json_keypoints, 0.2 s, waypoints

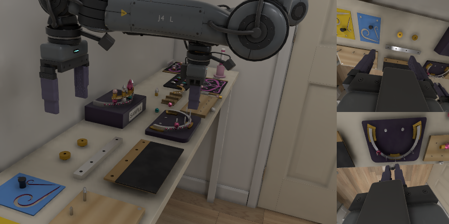R 223 -49 913, 0 0 -100, 14 -99 0, 14. L 426 270 991, 0 0 -100, 0 -100 0, 94. Base. Camera 29 817 1247, 27 -88 -38, -94 -33 8
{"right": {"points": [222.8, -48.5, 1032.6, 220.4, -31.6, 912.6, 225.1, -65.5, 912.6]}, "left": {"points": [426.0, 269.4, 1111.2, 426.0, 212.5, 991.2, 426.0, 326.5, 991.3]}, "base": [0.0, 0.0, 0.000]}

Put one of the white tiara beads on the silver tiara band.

{"right": {"points": [230.5, -29.9, 1015.5, 228.7, -20.1, 895.5, 232.1, -39.8, 895.5]}, "left": {"points": [426.6, 268.9, 1110.8, 426.6, 211.8, 990.8, 426.6, 325.8, 990.8]}, "base": [0.1, -0.4, 0.000]}
